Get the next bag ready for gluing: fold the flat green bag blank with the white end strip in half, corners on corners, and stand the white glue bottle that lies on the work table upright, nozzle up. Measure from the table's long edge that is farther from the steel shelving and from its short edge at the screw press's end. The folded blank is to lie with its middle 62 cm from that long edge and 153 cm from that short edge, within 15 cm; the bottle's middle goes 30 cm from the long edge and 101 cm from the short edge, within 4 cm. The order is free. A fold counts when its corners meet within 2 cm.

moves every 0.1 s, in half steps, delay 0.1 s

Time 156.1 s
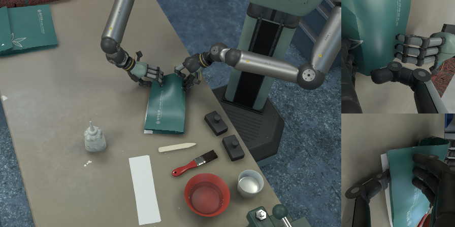C557 R499851520570571496571430497028t500485643i523531646m500531647r477531647e476743568 L518836519428570502430428503038t500477605i523421644m500421645r477421644e635772474

L496516500
L496516500
L496514502
hold
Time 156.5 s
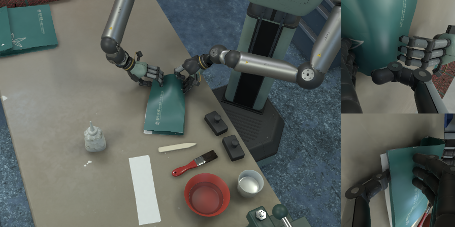C557 R499851520570571496571430496028t500485643i523531646m500531647r477531647e476744568 L518837519429570502430429503037t500478605i523423645m500423645r477424645e635772474

L496512500
hold
L498510500
L502504502
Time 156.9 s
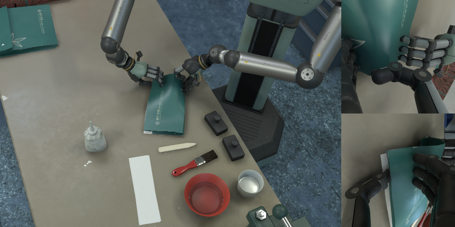C557 R499851520570571496571429496028t500485643i523531646m500531647r477531647e476744568 L518837519429571502430429503036t500478605i523423645m500424646r477424646e635772474

L508498501
L512492501
L514488500
L518480502
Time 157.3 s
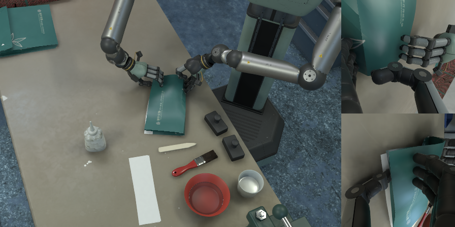C557 R499851520570571496571429496028t500486642i523531646m500532647r477531647e476744568 L521836519428570502430428503037t500478605i523423645m500423646r477423645e637772473

L526476501
L531472502
L528472501
L524470501
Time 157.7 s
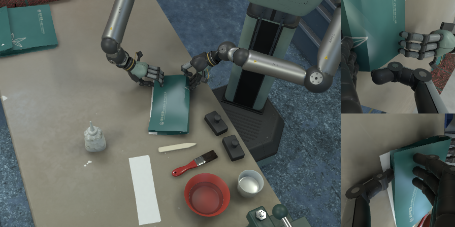C557 R499851520570571496571429497027t500487642i523532647m500531647r477531647e476744568 L527829519427569502432427502035t500478605i523426646m500426646r477425646e642771469

L520470500e517500492
Re499500490 L512478501
hold
hold
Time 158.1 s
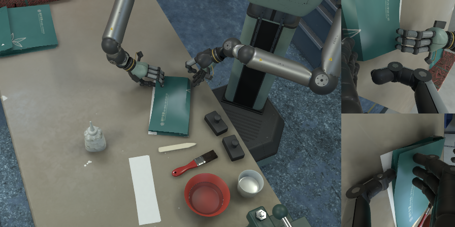C557 R500851520571571496571429497027t500487642i523531647m500531647r477531647e476743568 L529826519427568503432427502035t500478605i523426646m500426647r477425646e645771468

hold
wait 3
R504494502
R502486502
R494486503
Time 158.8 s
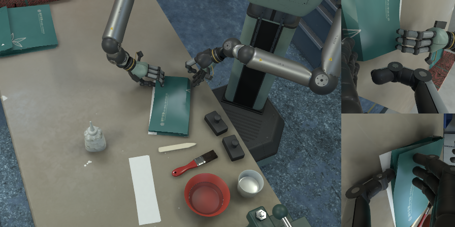C557 R500850520571571497571429497030t500483644i523531647m500531647r477531647e475742569 L529826519427568503432427502035t500478605i523426646m500426647r477425646e645771468

R484486502
R480486502
R476484503
R470476504
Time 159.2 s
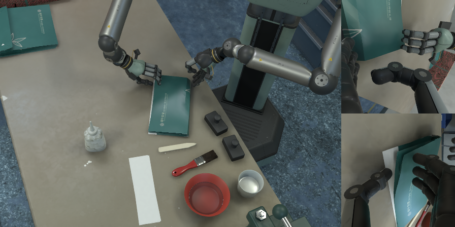C557 R495847521571571496571429497033t500481645i523531647m500531647r477531647e475741568 L529826519427568503432427502035t500478605i523426646m500426647r477425646e645771468

R464468506
R466466506
R472468505
R486480504
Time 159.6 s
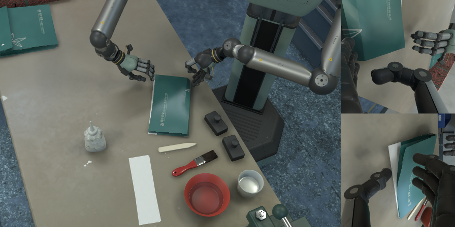C557 R486840522571571496571429497033t500481645i523531647m500531647r477531647e474738567 L529826519427568503432427502035t500478605i523426646m500426647r477425646e645771468

R496492502
hold
hold
hold
hold
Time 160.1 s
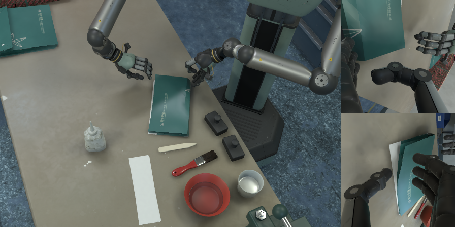C557 R486840522571571497571429497033t500481645i523531647m500531647r477531647e474737566 L529826519427568503432427502035t500478605i523426646m500426647r477425646e645771468

R506498501
hold
hold
hold
R520514500 L488498501
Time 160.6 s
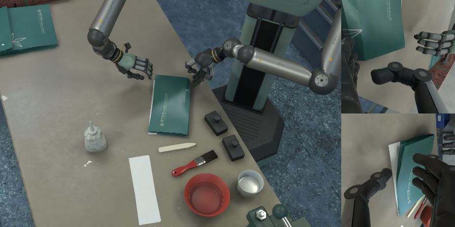C557 R487840522571571497571429497033t500481645i523531647m500531647r477531647e474737567 L529826519427568503432427502035t500478605i523426646m500426647r477425646e645771468

R538532495 L476500503500500498500
R542536495 L472500503500500496500
R536528496 L472500501
R532516498 L474500501500500498500
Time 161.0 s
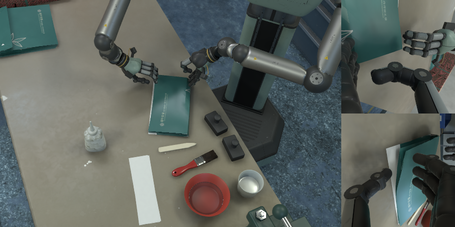C557 R494847521571570497570429497033t500481645i523531647m500531647r477531647e475741567 L523826519428570502430428503035t500478605i523426646m500426647r477425646e639771470

R528504501 L478500501500500498500
R526500501 L484502502500500498500
R524500501 L494506501
R520504502 L500508500
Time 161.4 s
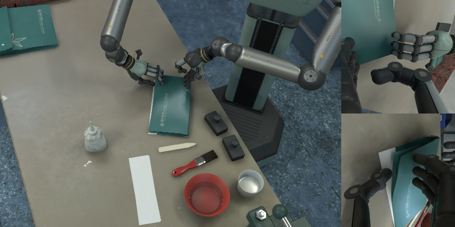C557 R500848521571571497571429497033t500481645i523531647m500531647r477531647e475741570 L519827519429571502429429503035t500478605i523426646m500426647r477425646e635771472

R514508500 L502508500
R508512501 L502508502
R504514502 L502510502
R504510502 L502512502
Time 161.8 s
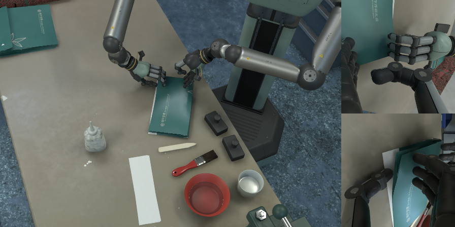C557 R501851520571571496571429497029t500485643i523531647m500531647r477531647e476743569 L519830519429571502429429503035t500478605i523426646m500426647r477425646e635771472

L504514502
L506514499
L506514499
L506514501
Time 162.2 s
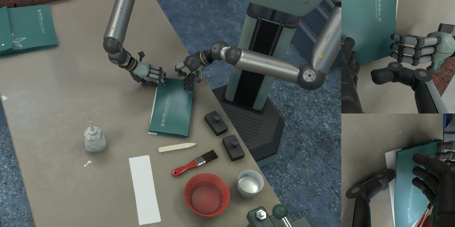C557 R501851520571571496571429497027t500486643i523531647m500531647r477531647e476743569 L519833519429571502429429502034t500478605i523426647m500426647r477426646e636771473

L508514501
L508514501
L508514501
hold
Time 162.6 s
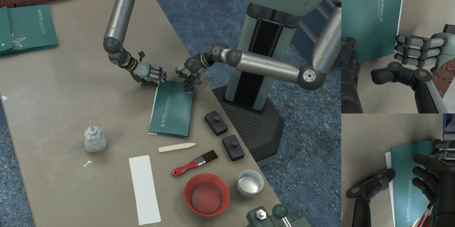C557 R502851520571571496571429497027t500487642i523531647m500531647r477531647e476743569 L520836519429571502429429502033t500478605i523428647m500428647r477427647e636772473

L504504500
L504502500
hold
L504498502
L500490504500508500500
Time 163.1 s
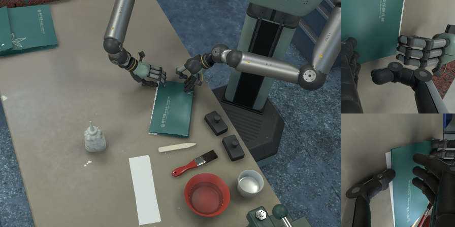C557 R502851520571571497570429497027t500487642i523531647m500531647r477531647e476743569 L520836519429571502429429503032t500478605i523429648m500428647r477427647e636772473

L498482504500514500500
L498474502500510500500
L500470498
L503470496
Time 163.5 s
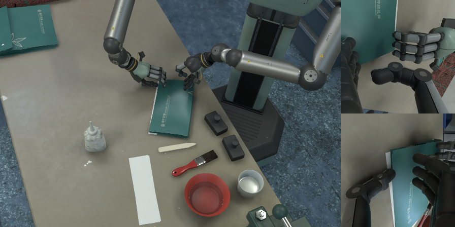C557 R502851520571571497570429497027t500487642i523531647m500531647r477531647e476743569 L520832520430571507430429507033t500478605i523427647m500427647r477427647e636770471

L507474493
L513482494
L518490496
L516498498
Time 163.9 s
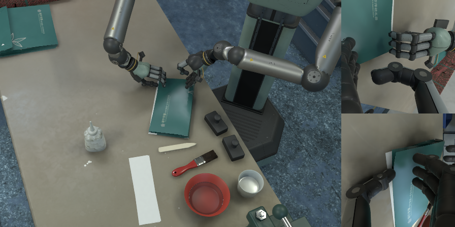C557 R502851520571571497570429497027t500487642i523531647m500531647r477531647e476743569 L522828518430571507430429507034t500478605i523427647m500427647r477426647e638769469

L512504499
L508508499
L504512500
L504512502
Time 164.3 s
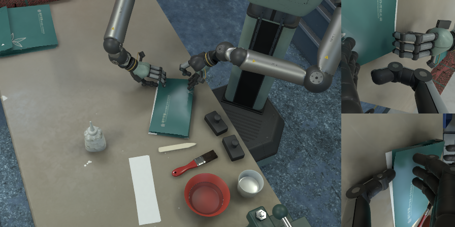C557 R502851520571571497571429497027t500487642i523531647m500531647r477531647e476743569 L524830518430571507430429507034t500478605i523427647m500427647r477426647e640769468

L506510501
L508510501
L510510501
L510512501
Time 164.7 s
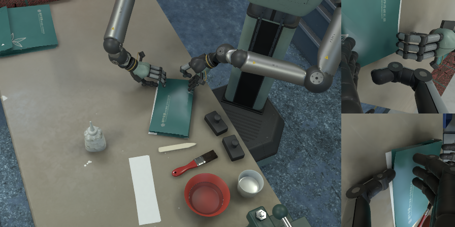C557 R502851520571571496571429497027t500487642i523531647m500531647r477531647e476743569 L525832518430571507430429507034t500478605i523427647m500427647r477428647e641770468

L510512501
hold
L504504500
L504504500
hold
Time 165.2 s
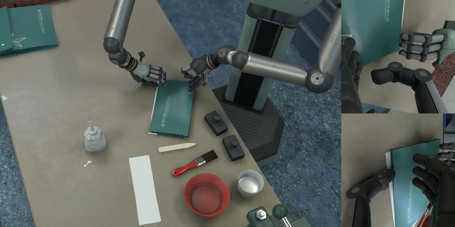C557 R502851520571571496570429497027t500487642i523531647m500531647r477531647e476743569 L526834518430571507430429507032t500478605i523427647m500429648r477431648e641770469

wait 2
Lt500499501
hold
L506504501
L510508501
L514512500
L516514500
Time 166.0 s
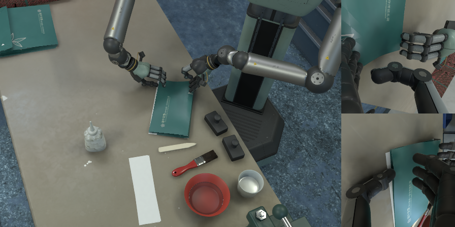C557 R502851520571571497570429497027t500487642i523531647m500531647r477531647e476743569 L526834518429570507430429507030t500477606i523428647m500430648r477431648e642770468

L516516500e513510505
L514518500
L510516501
hold
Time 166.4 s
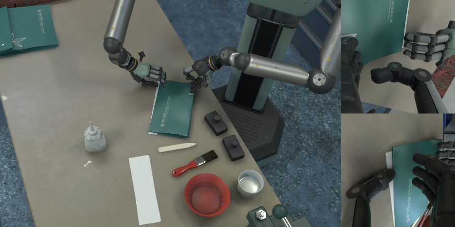C557 R502851520571571496571429497027t500487642i523531647m500531647r477531647e476743569 L528836518429570507430429507028t500477606i523431648m500431649r477431648e644771469

Lt500500501
Lt500500503
Lt500500504
L504506500t500500504
L500498500t500500504
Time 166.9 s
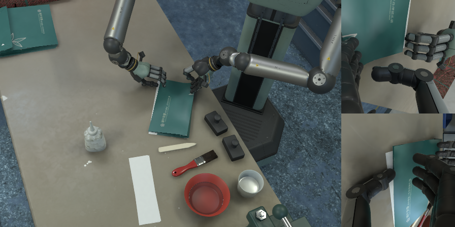C557 R502851520571571496570429497027t500487642i523531647m500531647r477531647e476743569 L528836518430571507430429507027t500476611i523431648m500432649r477431648e644771469

L496492500
L492484501
R502498504 L494474501
R502492504 L498464500
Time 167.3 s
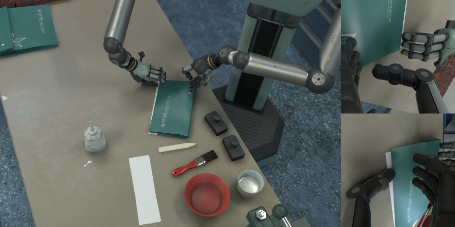C557 R502851520571571497570429497027t500486643i523531647m500531647r477531647e476743569 L527832518430571507429430507031t500476614i523427647m500427647r477428647e642770468

R500486502 L502456502t500500501
R498482502 L508454501t500500501
R490480501 L514454500t500500501
R480480502 L518460502
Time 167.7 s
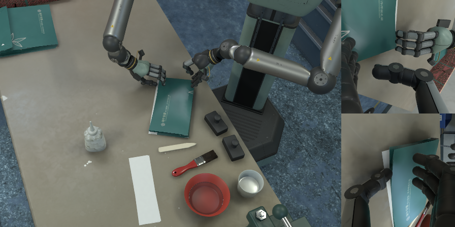C557 R500847521571571497571429497033t500481645i523531647m500531647r477531647e475741570 L528822518430571507430429507032t500476613i523427647m500427647r477426647e643768466

R470478504 L518466502
R462472505 L516474500t500500498
R463470507 L512482501t500500496
R471474508 L510488501
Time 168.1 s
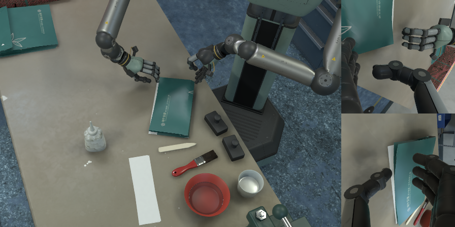C557 R491842522571571496571429497033t500481645i523531647m500531647r477531647e474738569 L531817518430571507430429507032t500477611i523427647m500427647r477426647e645767464

R483482506 L506492501t500500496
R494488503 Lt500500497
R498492500 Lt500501497
hold
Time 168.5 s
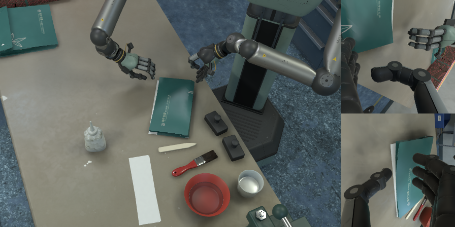C557 R489840522571571497571429497033t500481645i523531647m500531647r477531647e474737569 L532816518430571507430429507032t500477607i523427647m500427647r477426647e645766464

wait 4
L504500502
hold
hold
L502498502
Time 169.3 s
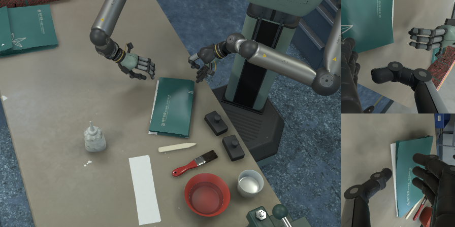C557 R489840522571571497571429497033t500481645i523531647m500531647r477531647e474737569 L532817518430571507430429507033t500477606i523427647m500427647r477426647e645766464

hold
L500500502
L496512500
L490526501
L484540502
L482548502
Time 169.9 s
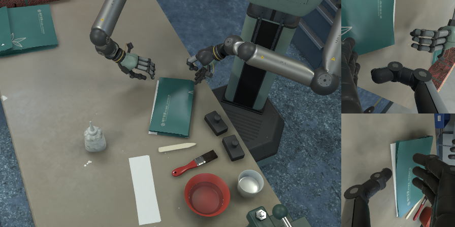C557 R489840522571571497571429497033t500481645i523531647m500531647r477531647e474737569 L529822518430571507430429507033t500477606i523427647m500427647r477426647e644768465

L484546502
L490538501
L496530500
L500522500
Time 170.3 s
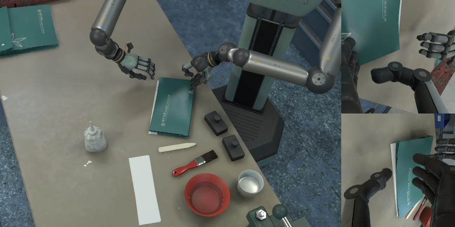C557 R489840522571571497571429497033t500481645i523531647m500531647r477531647e474737569 L526831518430571507430429507033t500477606i523427647m500427647r477426647e642770468

L500520500
L496518500
L494520501
L492520501
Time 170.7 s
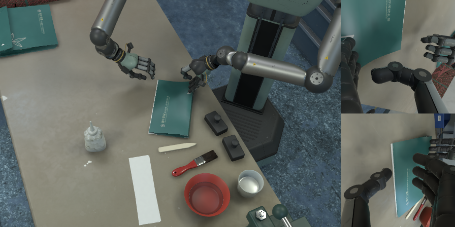C557 R489840522571571497571429497033t500481645i523531647m500531647r477531647e474737569 L525835518430571507430429507032t500477606i523427647m500428647r477428647e641771470

L492522501t500500499
L494520501
L498520500
L500520500
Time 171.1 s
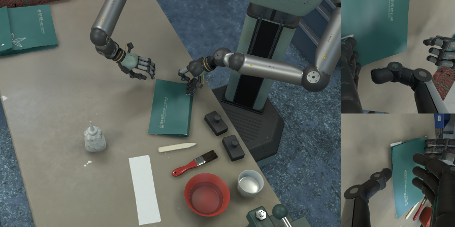C557 R489840522571571497571429497033t500481645i523531647m500531647r477531647e474737569 L523838518430571507429430507032t500477605i523429647m500428647r477428647e638771471

hold
hold
hold
L504502500
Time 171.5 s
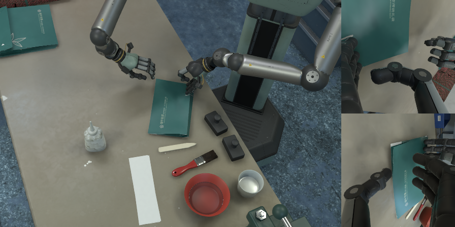C557 R489840522571571497571429497033t500481645i523531647m500531647r477531647e474737569 L523839518431572507429430507031t500477605i523430648m500429648r477429647e638771471

L506492499
L510484501t500500501
L514476500
L518470500
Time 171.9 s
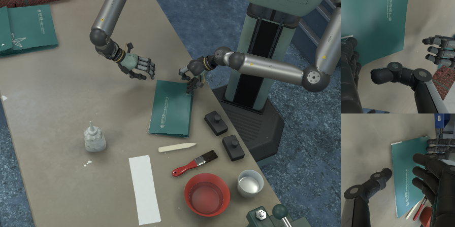C557 R489840522571571497571429497033t500481645i523531647m500531647r477531647e474737569 L524835518430571507429430507032t500477606i523428647m500428647r477427647e640770470

L518468500
L516468502
L514474502
L510486501
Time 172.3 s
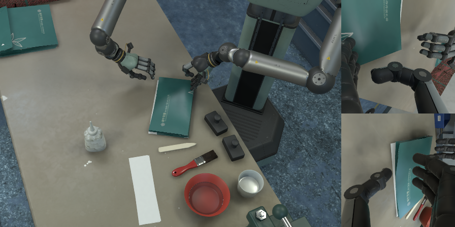C557 R489840522571571497571429497033t500481645i523531647m500531647r477531647e474737569 L528829518430571507430429507033t500477606i523427647m500427647r477426647e643769467

L504494502
hold
hold
hold
L502510502
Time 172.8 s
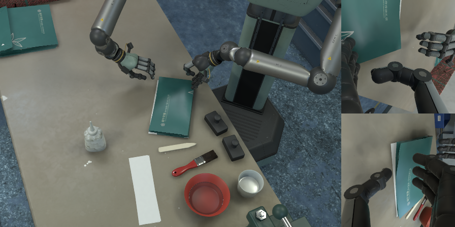C557 R489840522571571497571429497033t500481645i523531647m500531647r477531647e474737569 L528829518430571507430429507033t500477606i523427647m500427647r477426647e643769467

L504522502e503510510
L504526500e503512510
L502522500
L498516500
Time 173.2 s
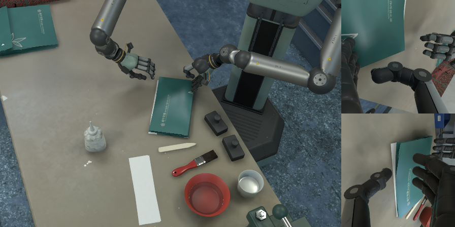C557 R489840522571571497571429497033t500481645i523531647m500531647r477531647e474737569 L528834518430571507430429507033t500477606i523427647m500427647r477426647e643771468

L492510501
L490514501
L490516501
L494520501
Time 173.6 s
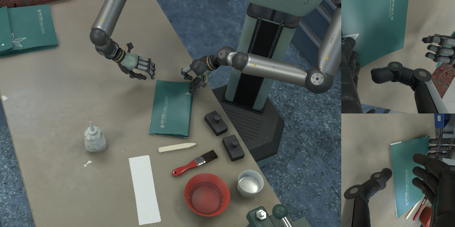C557 R489840522571571497571429497033t500481645i523531647m500531647r477531647e474737569 L525836518430571507430429507033t500477606i523427647m500427647r477427647e641771470

L494524501
L496528500
L498532500
L500530498
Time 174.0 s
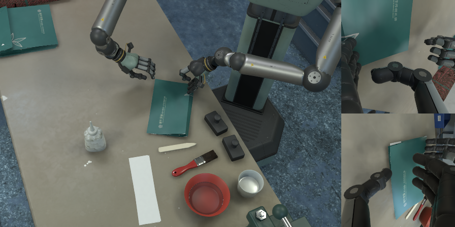C557 R489840522571571497571429497033t500481645i523531647m500531647r477531647e474737569 L524838518431572506428431507031t500477606i523429647m500429648r477429647e639772471

hold
L500526498
hold
hold
